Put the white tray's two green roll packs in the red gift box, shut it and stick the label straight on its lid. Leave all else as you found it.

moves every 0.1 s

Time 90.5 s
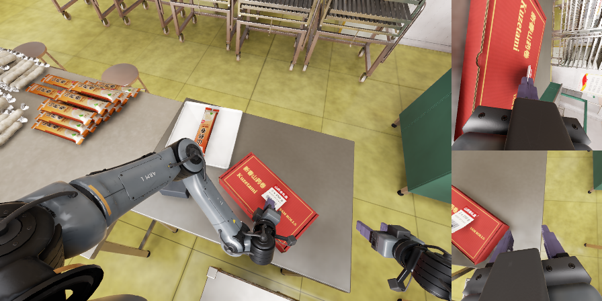C560 R612666279505582557600498495054e603606163 L543690304531555577545420539000e472618310 E543560

R473513514491485499460 L494513497502501498500
R472514514490485499460 L496513497
R472513514491485499460 L497511497500500500513
R472513514491485499460 L498506498
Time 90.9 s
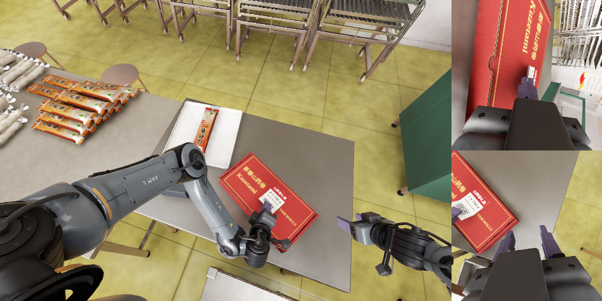C560 R600672285494589545598497518052e602607178 L542695303532554578544419538000e473620308 E543560

R472514515491485499500
R469515519491486499460
R466516521492487499469
R466514521494490499500
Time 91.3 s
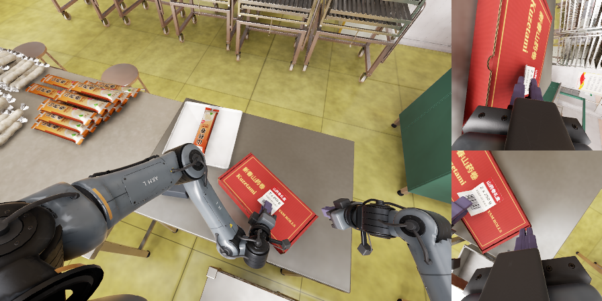C560 R586679293488594531592499539000e597607196 L541695302532554578544419538013e474620308 E543560

R469513520496493500500
R471512520497496500500
R472512521498498500500e484499526
R472511522e483500525
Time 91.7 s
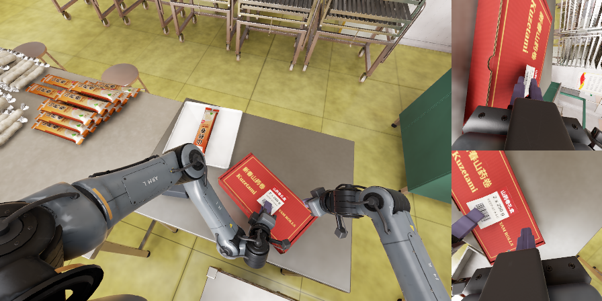C560 R573684302486595527590501544000e590607210 L541695302532554578544419539013e473620308 E543560

R472511522
R472512522
R473511521
R479508517
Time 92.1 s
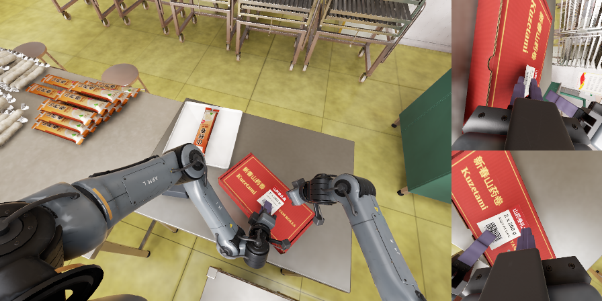C560 R561689311486595527590501544000e580609220 L541695302532554578544419539013e473620308 E543560

R485506512
R493503506
hold
hold
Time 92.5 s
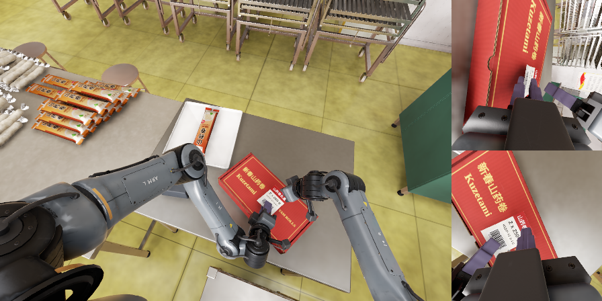C560 R558690314486595527590501544000e577609224 L541695302532554578544419539013e473620308 E543560

hold
hold
R495506503
R490513506
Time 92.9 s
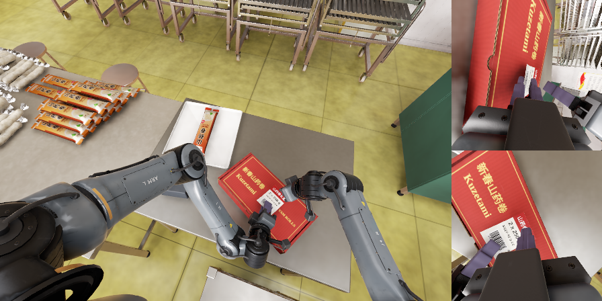C560 R557692315486595527590501544000e576609224 L541695302532554578544419539013e473620308 E543560

R488517506500499500500
R491517505
R495516502
R499513501 L500500500
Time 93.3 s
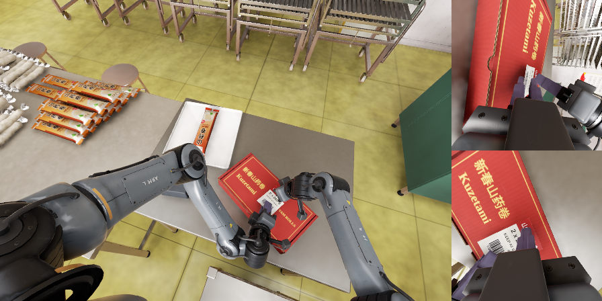C560 R554699316486595527590501544000e570611227 L541695302532554578544419539013e473620308 E543560

R500508500 L496501496
L491501493
L488501490500501500500
L487500490
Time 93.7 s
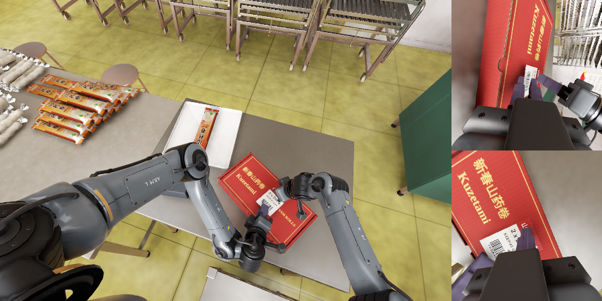C560 R554699317486595527590501545000e570611227 L538696299533554577545419538013e475618308 E543560

L487499489
L486499489
L485497486
L483495485
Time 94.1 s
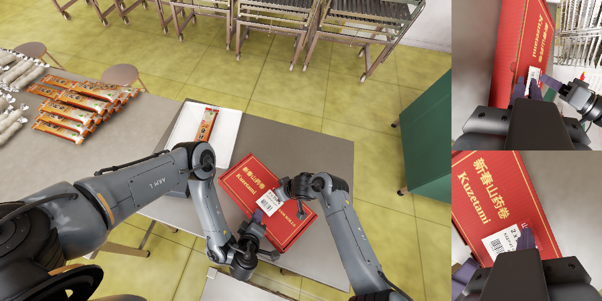C560 R554699317486595527590501545000e570611227 L531695294533554577545419538013e480614308 E543560

L485495487
L489496491
L494498495
hold
